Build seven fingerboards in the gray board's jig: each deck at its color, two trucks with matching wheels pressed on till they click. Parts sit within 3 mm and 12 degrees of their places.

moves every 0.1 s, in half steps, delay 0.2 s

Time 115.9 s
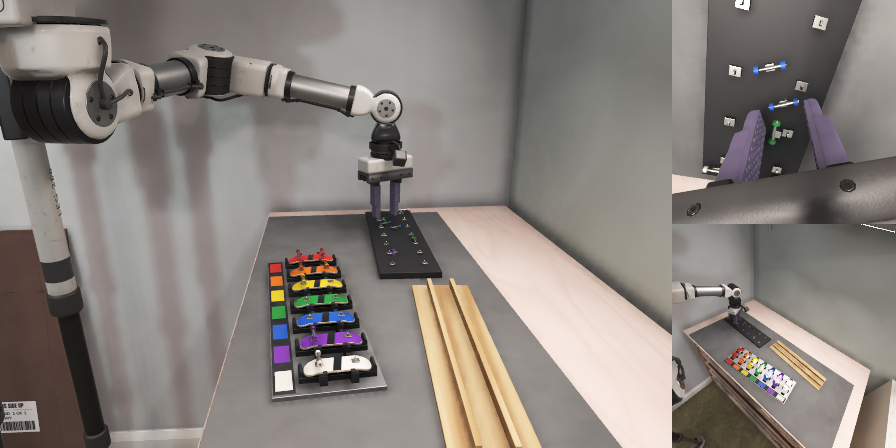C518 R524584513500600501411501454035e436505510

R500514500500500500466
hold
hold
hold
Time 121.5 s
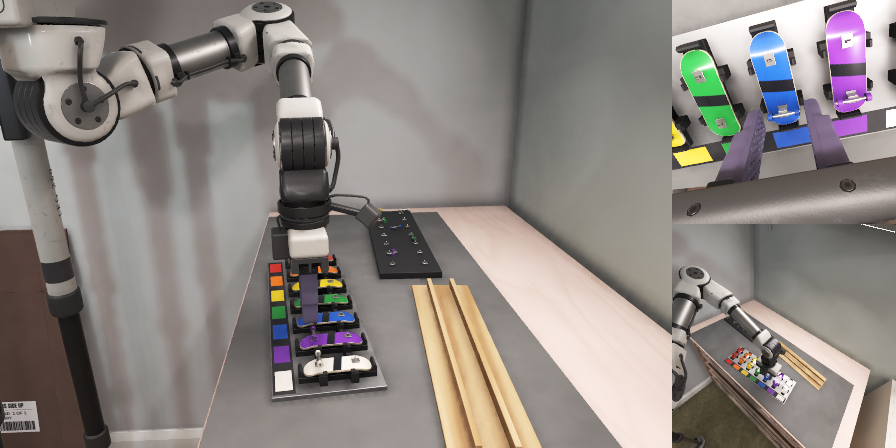C518 R488585405500600500514500401035e469489485

R518460549500530500500
R531468583500538500500
R542482608500540500500
R547494620500540500500
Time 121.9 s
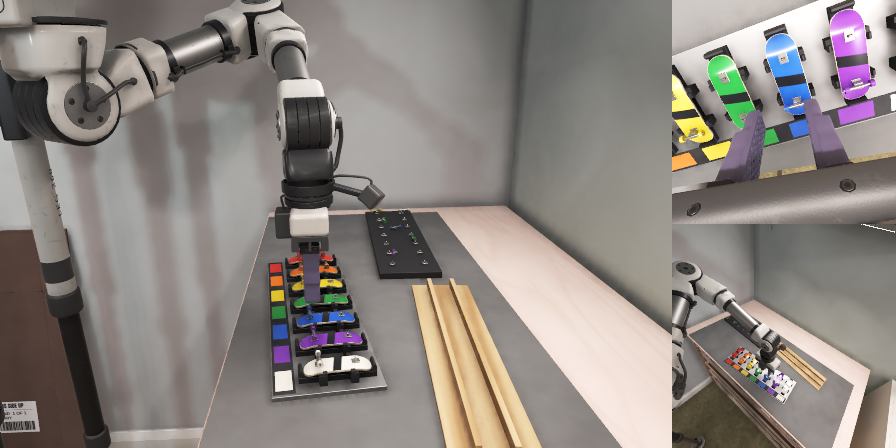C518 R491577412500600500499500400035e459485493

R547500622500540500500
R545502622500540500500
R545500624500540500500
R547500624500540500500
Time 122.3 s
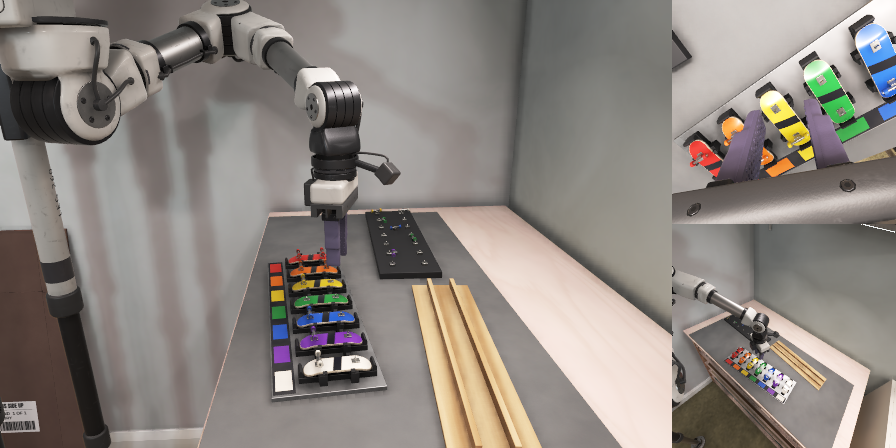C518 R499575434500600500474500404035e447486501

R547500622502540500500
R547502622502540500500
R547500622500540500500
R547500622500540498500
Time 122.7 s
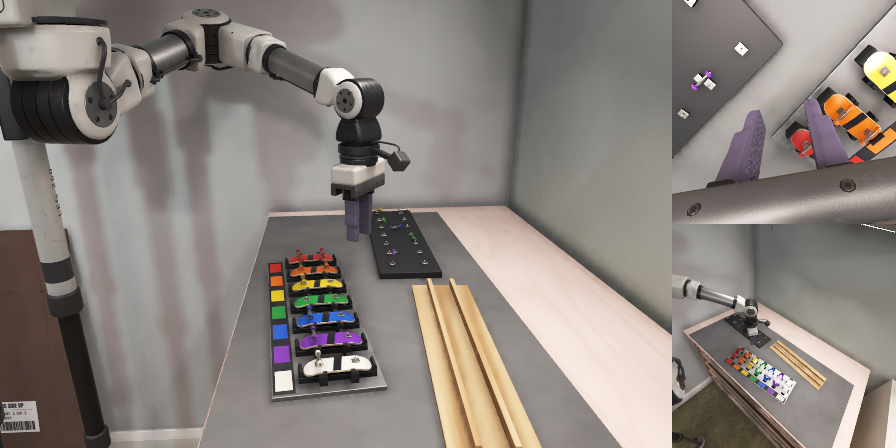C518 R509575461500600500448500415035e436490507

R547500622502540498500
R547500622502540500500
R549500622502540500500
R549500622502540498500
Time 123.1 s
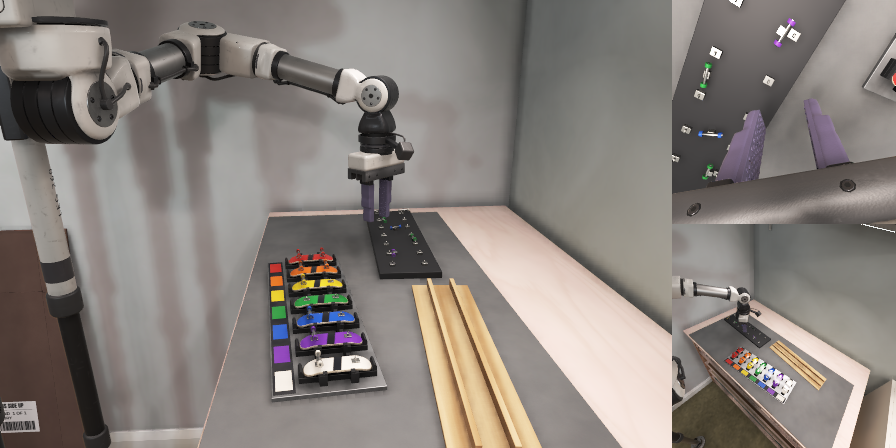C518 R518575487500600500426500433035e434495509

R549500622502540498500
R549502622502540498500
R547506618502540500500
R542514602502540500500
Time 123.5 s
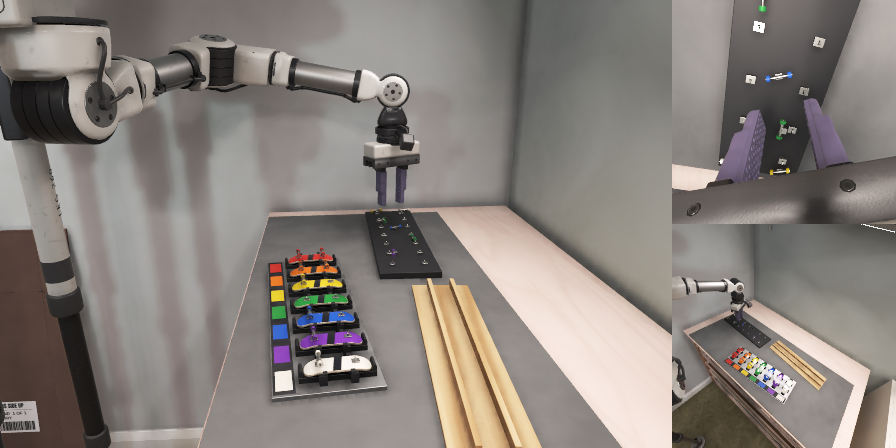C518 R528575513500600500410500457035e439502509

R535522581502540498500
R522530549502534498500
R513530523502524500500
R508518508502514500500
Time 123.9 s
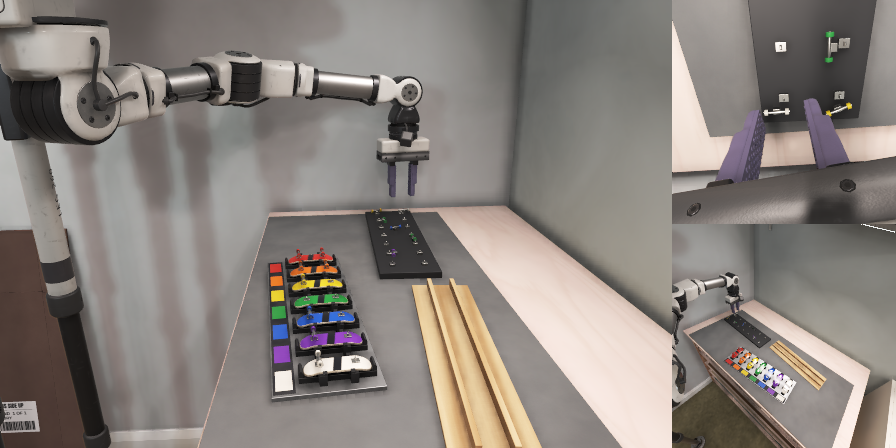C518 R536578535500600500401500484035e452509503

R504506502
hold
hold
R500508498
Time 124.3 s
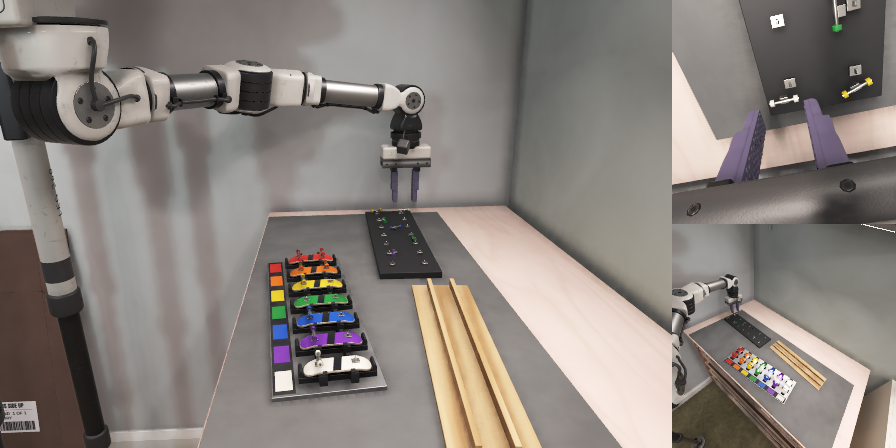C518 R537582538500600501400500496035e455513501

R500518498
R498524498
R500524500
R500518500
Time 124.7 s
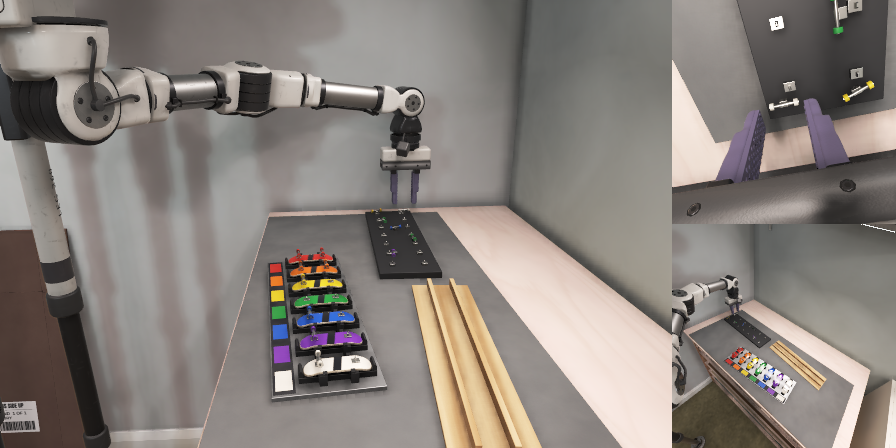C518 R537584538500600501400500496035e455513501

R500512500500500500466
R500508500
hold
hold
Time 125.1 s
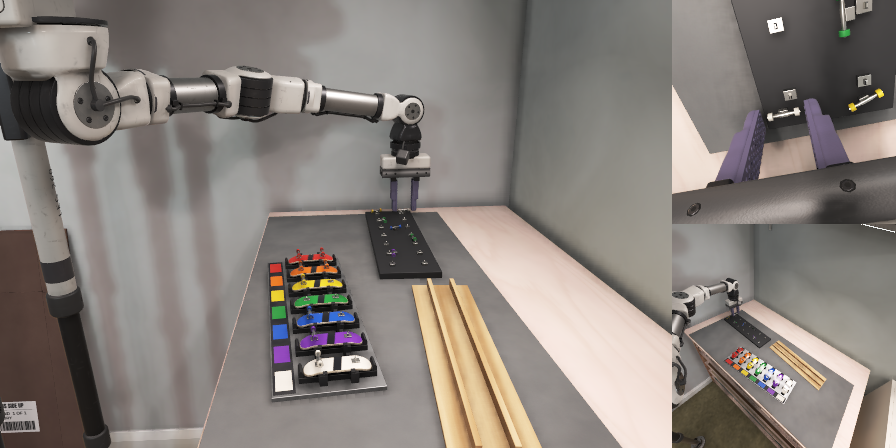C518 R537588538500600501400500496035e455515501

hold
hold
R500498500
R500488500
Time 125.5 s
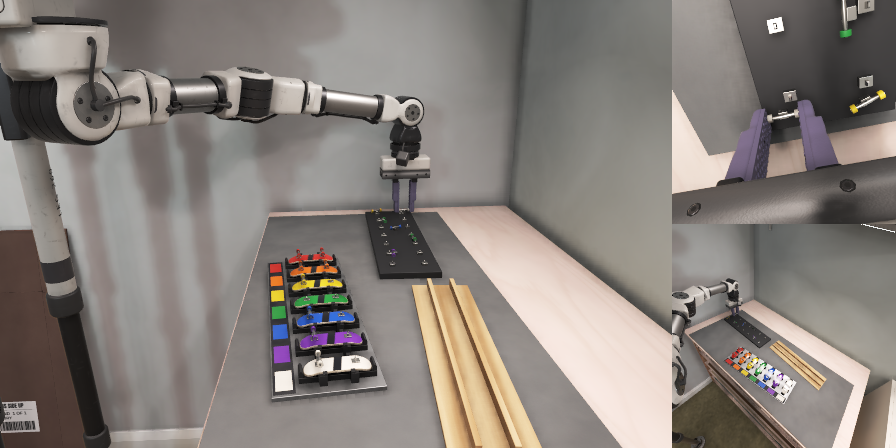C518 R537588538500600501400500496025e455516501

R500474498500498500500
R497456486500492500500
R493444468500484500500
R483450433500474500500
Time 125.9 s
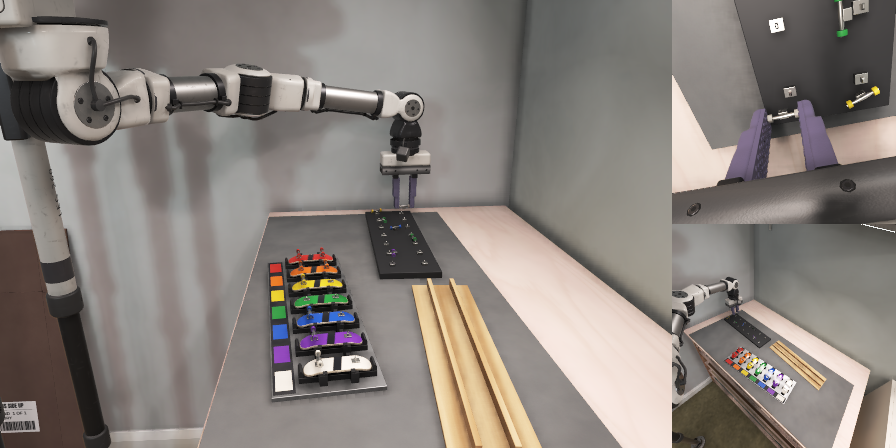C518 R537585537500600501400500494025e455514501

R476466399498468500500
R473484377498464502500
R473494371498464502500
R471500369498464500500
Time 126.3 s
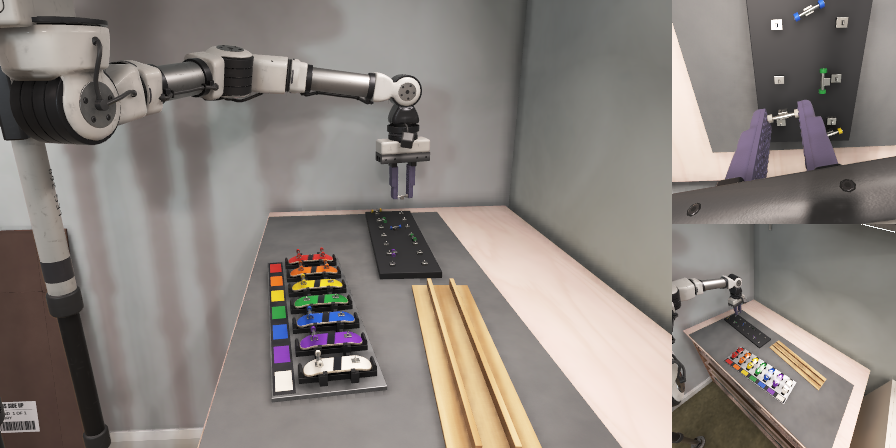C518 R533576521500600501403501475025e446506506

R471500369498464500500
R471500369498464500500
R473500369498464500500
R471502369498464500500
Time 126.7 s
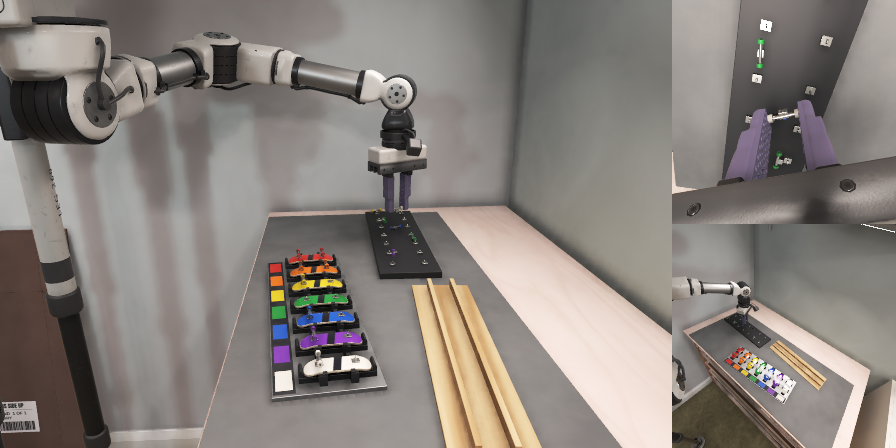C518 R527575494500600501413500451025e440500508

R473500369498464502500
R473500371498462502500
R473500369500462500500
R471500371500464500500
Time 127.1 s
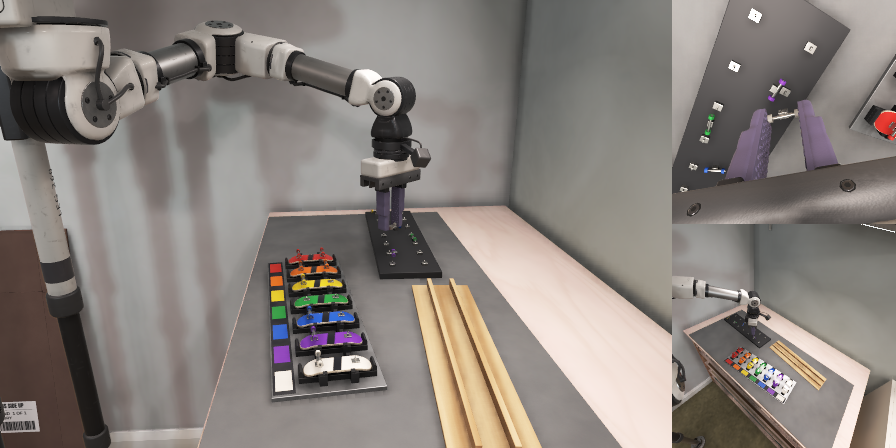C518 R522576467500600500429500430025e443495506

R471500371498464500500
R471500371498464500500
R473500371500464500500
R473500371500462500500
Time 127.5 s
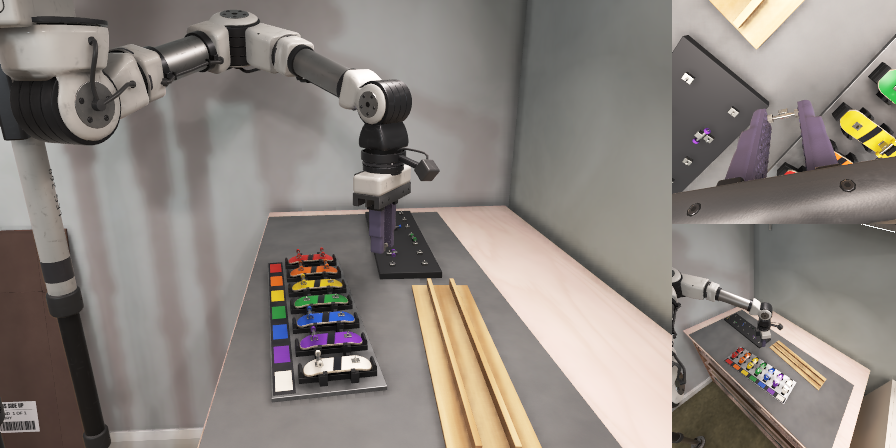C518 R516576439500600500450500414025e452491500

R473500371500462500500
R471500371498464500500e569502435
R471500373498464500500
R471502373500464500500
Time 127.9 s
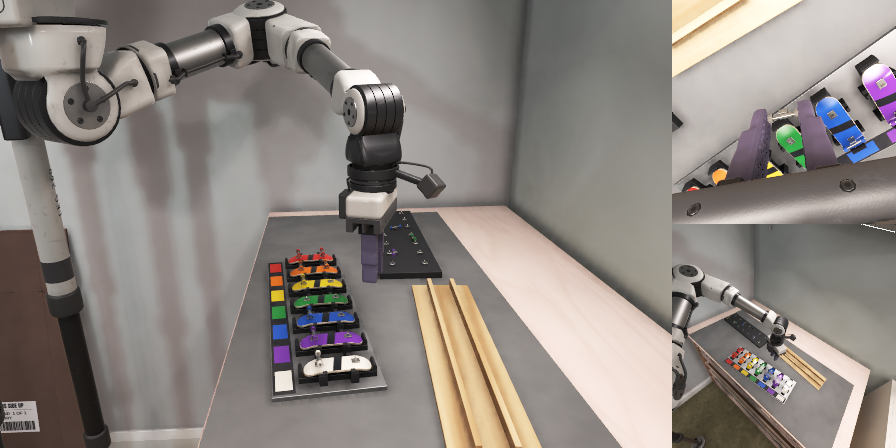C518 R510576412500600501474501403025e466488488

R475506379500464500500
R478518401500462500500
R483528429498464500500
R492530462498476500500
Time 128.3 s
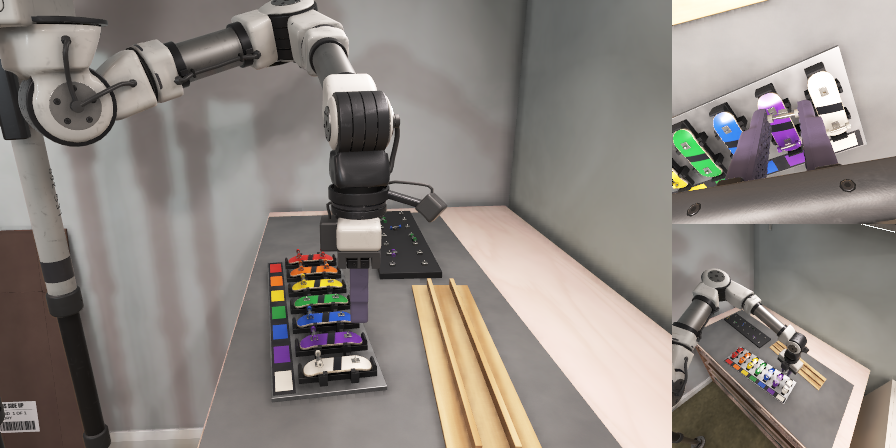C518 R504577386500600500500500400025e481489470

R497526486500488500500
R500516498
hold
hold
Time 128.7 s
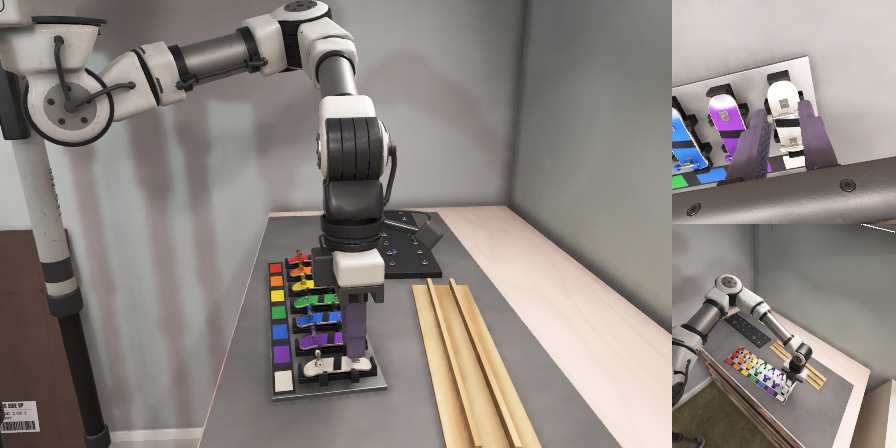C518 R503582379500600500515500401025e486491461

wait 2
R500504500
R502508500
R502510500
R502510500
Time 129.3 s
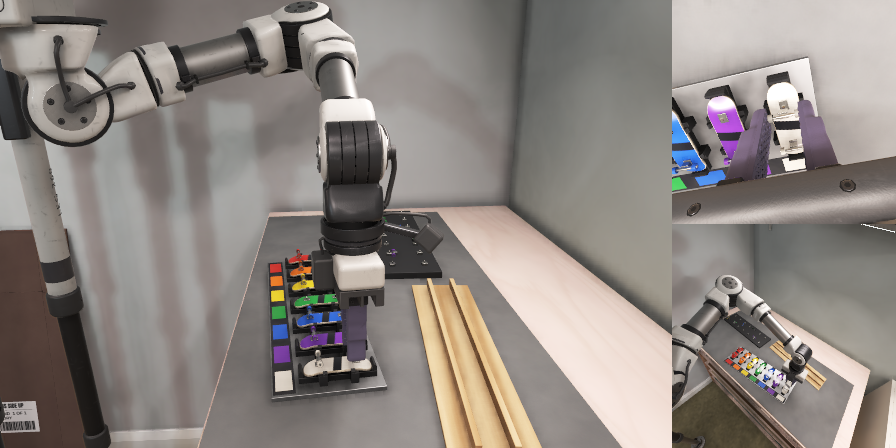C518 R503583379500600500515500401025e487492461

hold
R500502500
hold
hold
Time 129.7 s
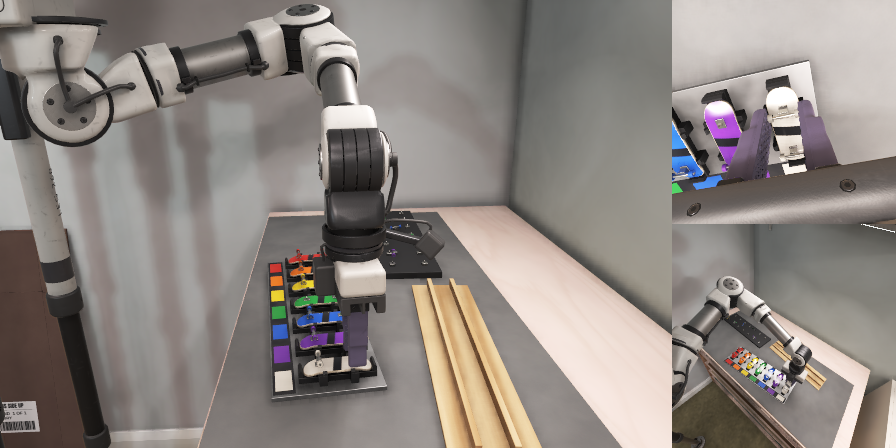C518 R503585379500600500515500401025e487493461

R500506500
R500510500
R500514500
R500516500
R500518500
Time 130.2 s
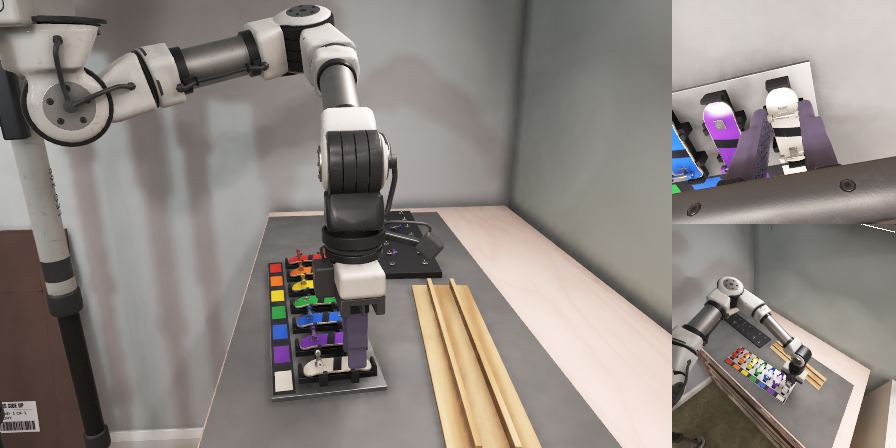C518 R503585379500600500515500401025e487493461

R500516502
R500508502
R500502502500500500510
R500500500
hold
R500500500
